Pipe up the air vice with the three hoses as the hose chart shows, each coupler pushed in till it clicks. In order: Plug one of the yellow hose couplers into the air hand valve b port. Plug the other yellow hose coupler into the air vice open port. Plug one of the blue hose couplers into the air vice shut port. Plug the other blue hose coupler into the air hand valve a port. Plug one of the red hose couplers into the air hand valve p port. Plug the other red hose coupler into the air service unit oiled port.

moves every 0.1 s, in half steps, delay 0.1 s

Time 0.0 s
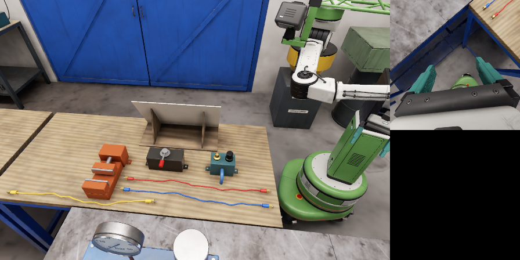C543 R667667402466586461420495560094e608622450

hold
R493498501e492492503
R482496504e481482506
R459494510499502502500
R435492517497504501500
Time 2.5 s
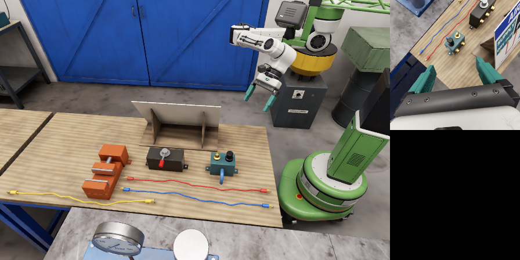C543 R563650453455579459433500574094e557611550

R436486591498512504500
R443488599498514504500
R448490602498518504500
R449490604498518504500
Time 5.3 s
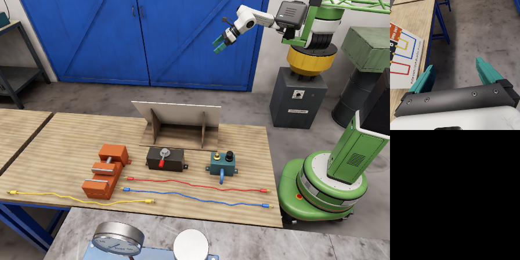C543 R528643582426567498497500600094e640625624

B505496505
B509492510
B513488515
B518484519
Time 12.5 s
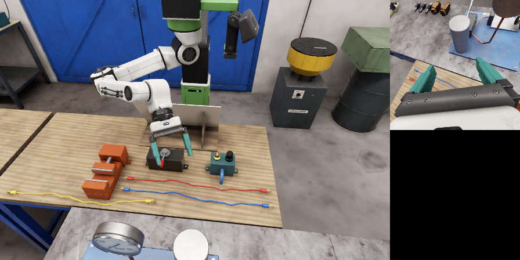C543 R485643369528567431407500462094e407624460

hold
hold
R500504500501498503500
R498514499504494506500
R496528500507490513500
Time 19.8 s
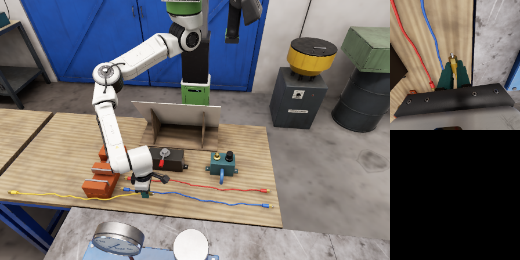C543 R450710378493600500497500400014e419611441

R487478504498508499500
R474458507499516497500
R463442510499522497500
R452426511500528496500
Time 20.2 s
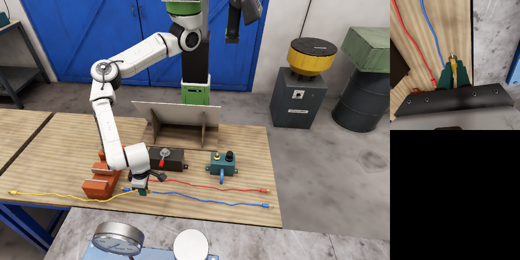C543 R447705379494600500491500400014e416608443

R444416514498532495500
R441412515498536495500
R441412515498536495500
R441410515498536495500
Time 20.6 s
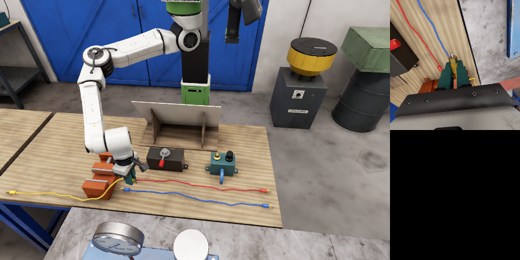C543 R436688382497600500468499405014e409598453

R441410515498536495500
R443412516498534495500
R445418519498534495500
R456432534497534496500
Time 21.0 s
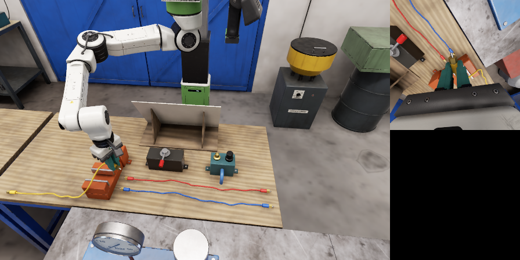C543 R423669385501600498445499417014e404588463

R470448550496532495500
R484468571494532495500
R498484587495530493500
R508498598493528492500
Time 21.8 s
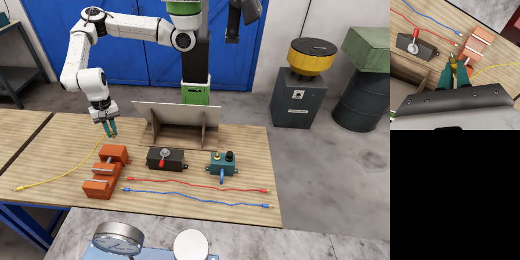C543 R418658413506599488415499448014e397578501

R538548571505530498500e502512539
R546564555511530501500e497520505
R552574549514532503500
R556580544517532502500
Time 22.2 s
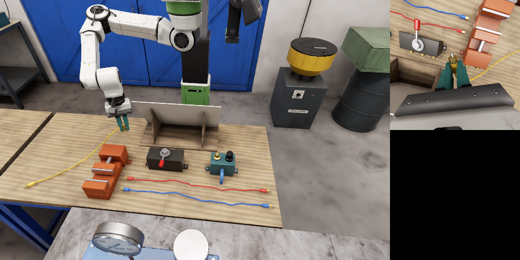C543 R426668432505599489404501471014e398581511

R559580543517532502500
R559580543514532503500
R559580543514532503500
R558578545513528502500
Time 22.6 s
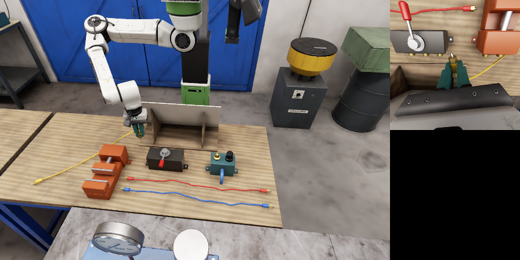C543 R437683440502600498400502491014e396590503

R556576544511522501500e506576476
R547572540506514501500e508574488
R536568534504508502500e509566496
R523558525502502501500
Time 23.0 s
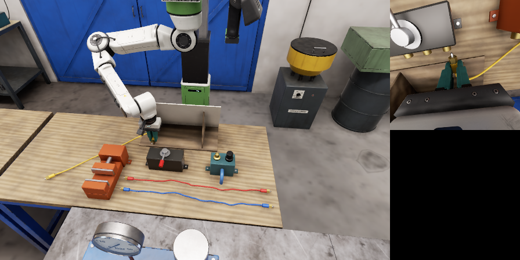C543 R450702450501600506401501511014e397605498

R513546514
R506534505
R503522504
hold
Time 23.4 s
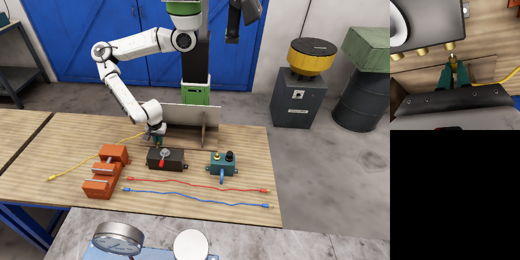C543 R453713453501600507401500511014e399614497

hold
hold
hold
R500500496
R500500491
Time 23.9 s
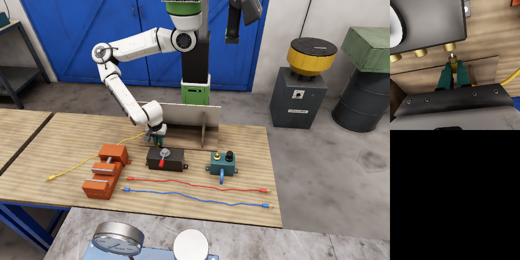C543 R453714453501600507401500511014e399615497

R501500489
R499500488
R498500486
R497500480
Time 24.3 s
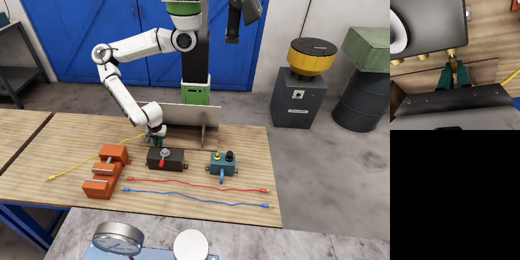C543 R453714452501600507401500511014e399615495

R498500474
R496500469
R497502467
hold
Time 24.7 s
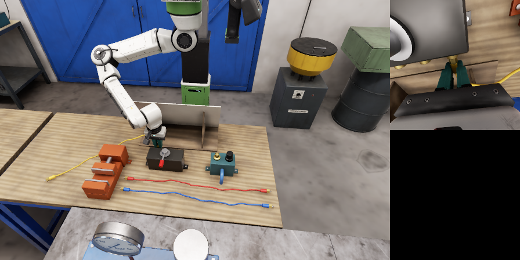C543 R453714449501600510401500511014e399615492

R498500486
R499500497
R499500502
R501500507
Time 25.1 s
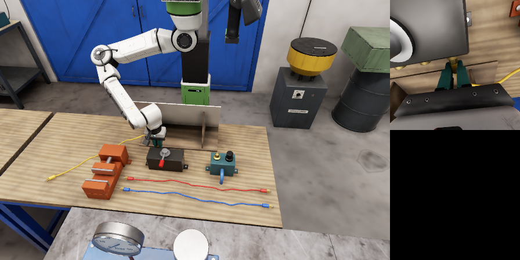C543 R453714449501600509401500511014e399615493

hold
hold
R500498504500500500522
R499498502
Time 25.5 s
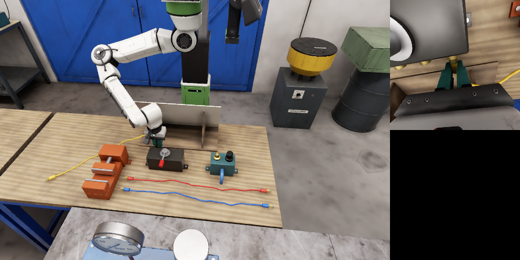C543 R453714449501600507401500511014e399615494

hold
hold
hold
hold
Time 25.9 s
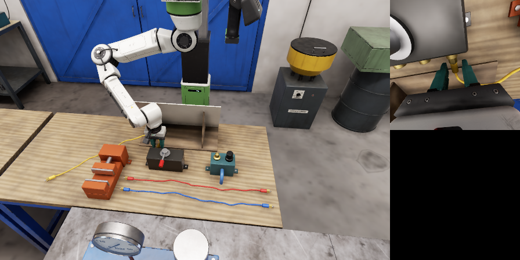C543 R453714449501600507401500511036e399615494

hold
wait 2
R498490499
R496478500500502500500
R482460500497504501500
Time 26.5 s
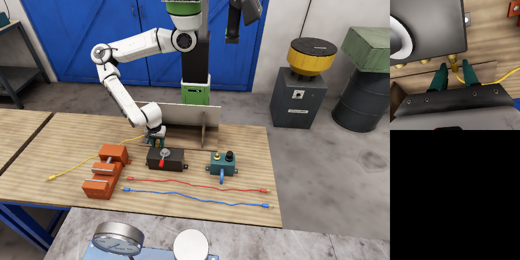C543 R453713449501600507401500511036e399614494

R466446501497506501500
R448436501496510500500
R434432498495512502500e491434565
R422436494492514503500e499440569
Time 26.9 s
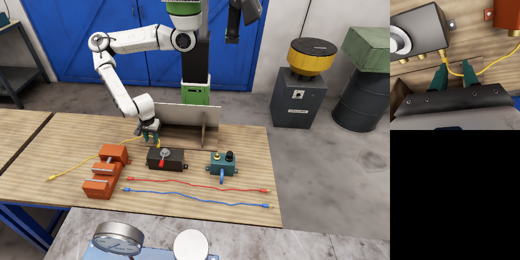C543 R444701449501600504401500517036e397604500

R414444488489516504500e502444566
R408458478485518503500e505456556
R405468467481520506500e507472544
R403478457480520508500e504492536
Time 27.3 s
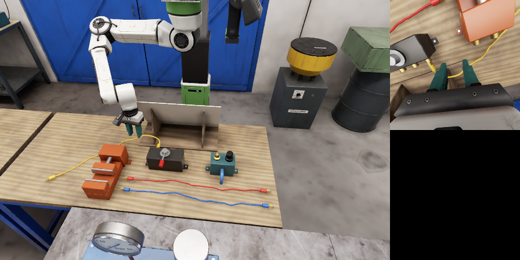C543 R426690446498600495404500529036e397593514

R401486452478520509500e504506527
R399492451477520511500
R399492451477520511500
R397494452476520512500
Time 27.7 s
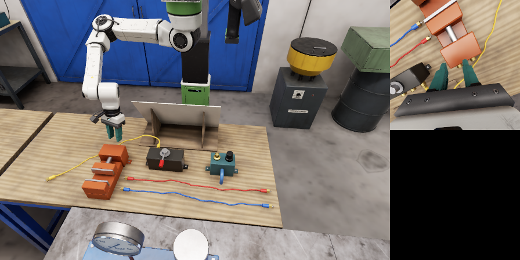C543 R405687436489597480410499543036e399592520

R396502454476520512500
R397508456478520513500
R397514461478520516500
R397518461480522517500
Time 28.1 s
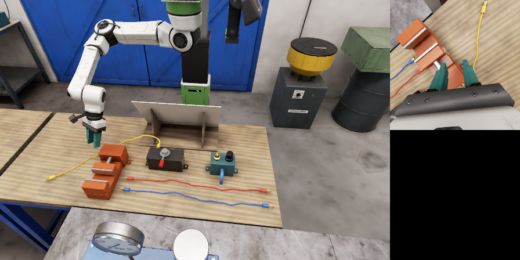C543 R382688427477592467417500556036e399598521

R397520461480522517500
R396522463480522517500
R397526463480522517500
R401534465481520520500
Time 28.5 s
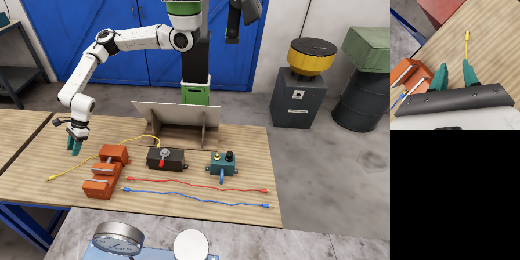C543 R360692419461583460427499569036e399607516

R405542467481520520500
R409548467484520519500
R416554471486520518500
R433556477487516516500
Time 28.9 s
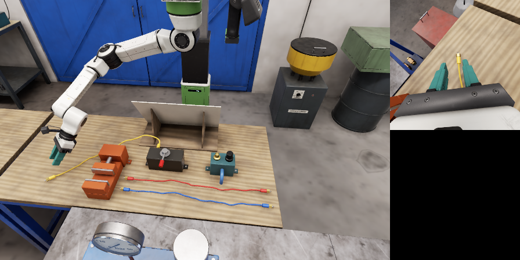C543 R339701412445572457438500579036e400619507

R450552484489514512500
R468540488494508508500
R484528492497504505500
hold
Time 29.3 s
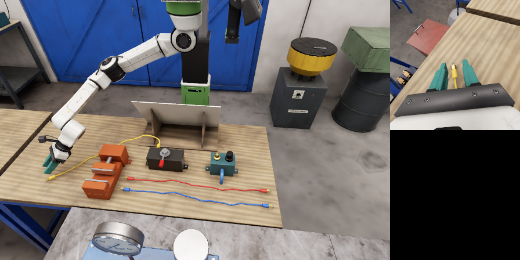C543 R329710409437565458445501583036e404630496

hold
hold
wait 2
R501500498
hold
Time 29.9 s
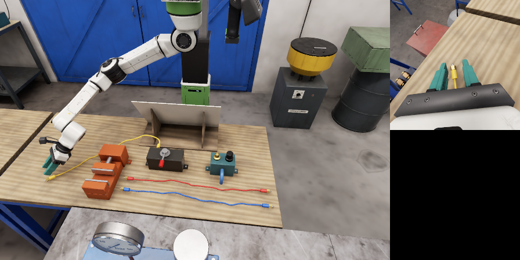C543 R329711409436564458445500584036e405631494

R503500499
hold
hold
hold
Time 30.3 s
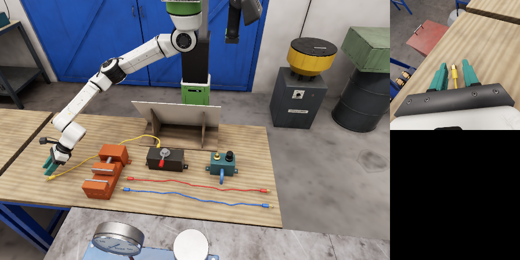C543 R329712409436564458445500584036e405631494

R502506496
R504516493500498500500e502500483
R505526489500496500500
R504532488500496500500
R504534493
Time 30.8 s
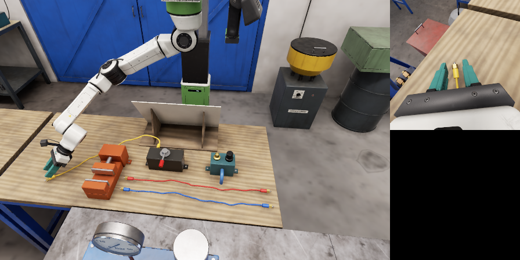C543 R330714407436564457445500583036e405632491

R502526496500498500464
R502518501
R500512500
R500506500
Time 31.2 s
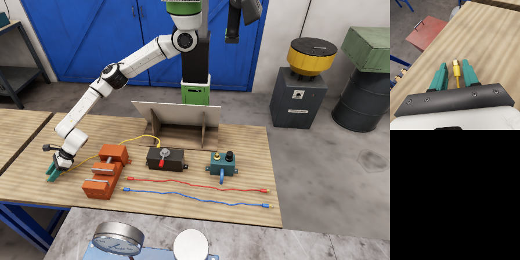C543 R330721406437564456443500582036e407635487

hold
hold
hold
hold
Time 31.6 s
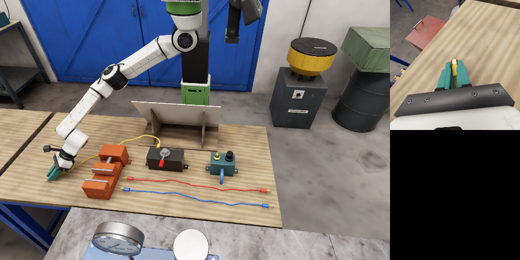C543 R330722406437564456443500582014e408635486

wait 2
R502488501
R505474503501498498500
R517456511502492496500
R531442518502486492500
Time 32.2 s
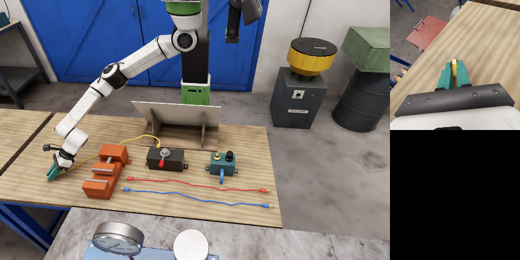C543 R331719406438565456443500582014e407634489

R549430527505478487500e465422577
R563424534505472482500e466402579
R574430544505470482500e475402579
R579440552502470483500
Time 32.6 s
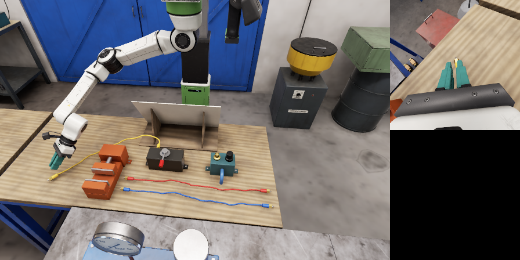C543 R340705411450570450432503573008e400620504

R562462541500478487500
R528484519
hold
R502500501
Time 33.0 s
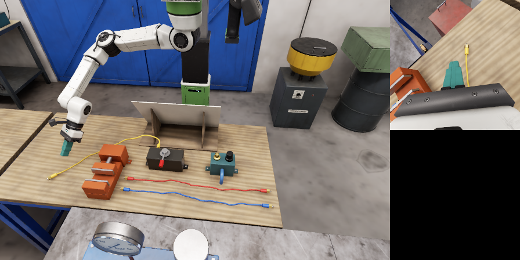C543 R351696419463574444422508562000e399608516

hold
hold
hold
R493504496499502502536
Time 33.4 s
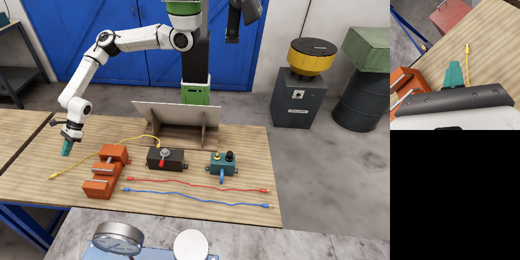C543 R352696419464574444422509562000e399608517

R484512492501504503500
R471522485500508504500
R459530479498510508500
R447540473498514513500
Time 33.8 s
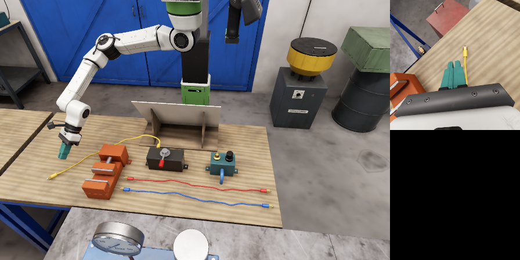C543 R347700417460573445424507565008e399610513

R439546469498516513500
R441542470499516511500
R449534476499514511500
R464524482500510509500
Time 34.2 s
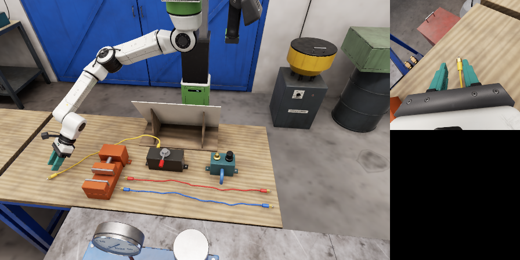C543 R337708411450569449430503572036e401621501

R477516488499506506500
R488506494
hold
hold
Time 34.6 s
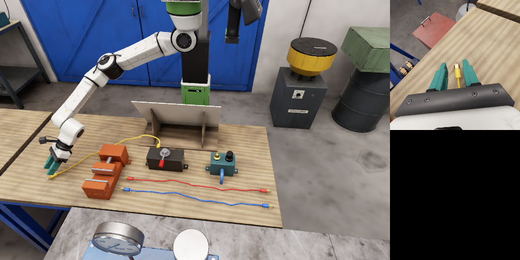C543 R331712409444567451434500575036e402626494

hold
hold
hold
R499498502
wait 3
R499508502
R499516502500502500500
R500528500
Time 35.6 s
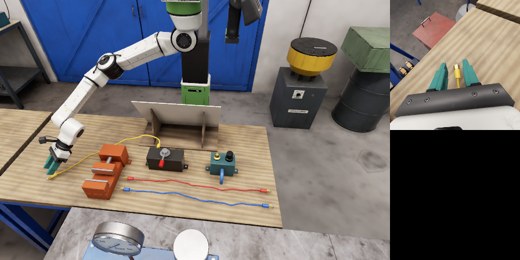C543 R331712409444567451434500575036e403626494

R500534500
R502534501
R500526500500500500464
R499518502
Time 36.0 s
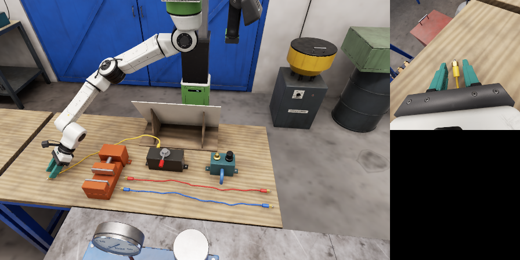C543 R331719409444567451435500576036e405630490

R498510499
R500504500
hold
hold
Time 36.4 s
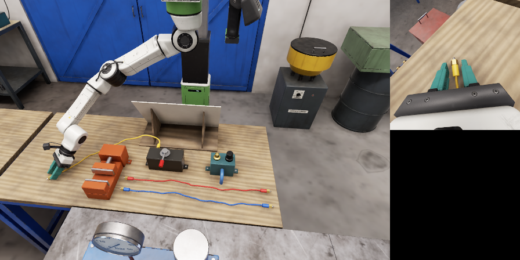C543 R331722409444567451435500576032e406632488

R500500500
hold
hold
hold
R502490501
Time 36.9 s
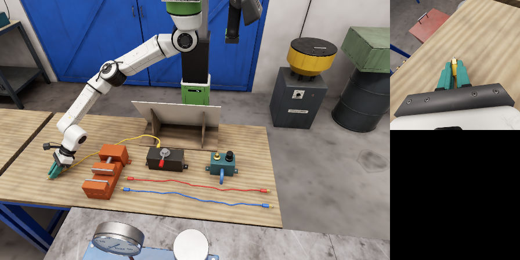C543 R331722409444567451435500576014e406632488

R505476503
R511454505499496497500e478462534
R520440510499490493500e474442547
R532426521501484489500
